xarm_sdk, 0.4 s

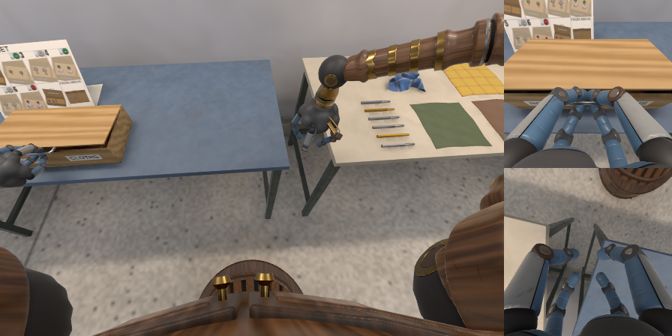R 603 -254 148, 0 0 -100, 51 86 0, 55, tips 0 -37 179, 37 0 179, 0 37 179, -37 0 179. L 620 753 133, 85 1 -52, 37 -70 60, 3, tips 0 11 177, 11 -1 177, 1 -12 178, -11 -1 178. Base. Camera 105 -2 795, 51 -4 -86, -7 -100 0
right.set_servo_cartesian([603.4, -254.4, 148.5, -180.0, 0.0, 149.1])
right.set_gripper_position(238)
right.move_thumb(0.0, -37.0, 178.7)
right.move_index(36.8, 0.0, 178.6)
right.move_middle(-0.1, 37.4, 178.8)
right.move_ring(-37.4, 0.1, 178.8)
left.set_servo_cartesian([619.5, 752.6, 132.5, 130.7, -37.2, 63.0])
left.set_gripper_position(14)
left.move_thumb(0.0, 10.6, 177.1)
left.move_index(10.7, -0.7, 176.7)
left.move_middle(0.9, -12.3, 177.7)
left.move_ring(-10.7, -0.8, 177.7)
base.move(0.0, 0.0, 0.0)

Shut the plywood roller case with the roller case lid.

right.set_servo_cartesian([603.1, -254.6, 148.7, -180.1, 0.0, 149.1])
right.set_gripper_position(237)
right.move_thumb(0.0, -37.1, 178.7)
right.move_index(36.9, 0.0, 178.5)
right.move_middle(-0.1, 36.8, 178.8)
right.move_ring(-36.8, 0.1, 178.8)
left.set_servo_cartesian([614.1, 753.1, 123.4, 130.3, -37.3, 63.8])
left.set_gripper_position(2)
left.move_thumb(0.0, 3.6, 173.1)
left.move_index(1.0, -0.5, 171.0)
left.move_middle(0.4, -2.8, 172.2)
left.move_ring(-1.1, 1.0, 171.3)
base.move(0.1, 0.0, 0.0)
